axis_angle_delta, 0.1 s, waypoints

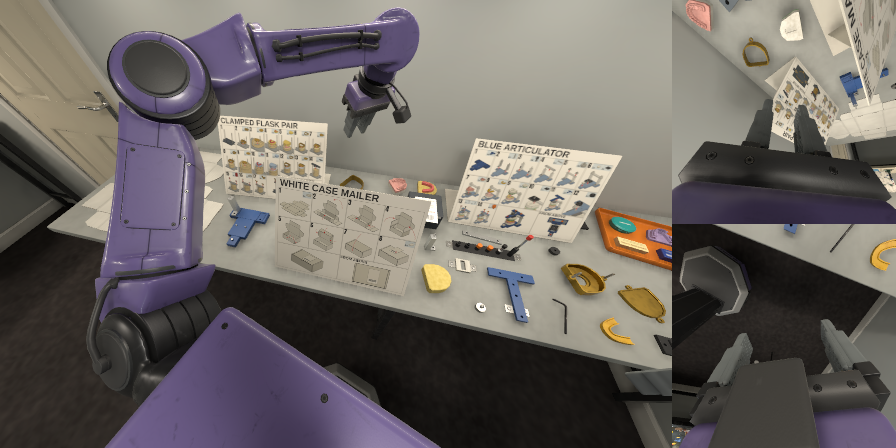R 401 -400 254, 0 0 -100, 71 -71 0, 94. L 609 258 379, 21 35 -91, -86 51 0, 30. Base. Head 29 52. Camera 116 37 674, 54 30 -79, 49 -87 0

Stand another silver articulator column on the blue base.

right position: 0.0 0.1 0.0; rotation: -0.69 0.56 0.46 0.7
left position: 1.1 -7.1 -0.7; rotation: 0.13 -0.09 -0.99 7.1
base: 0.0 0.0 0.1
head: -0.6 0.0
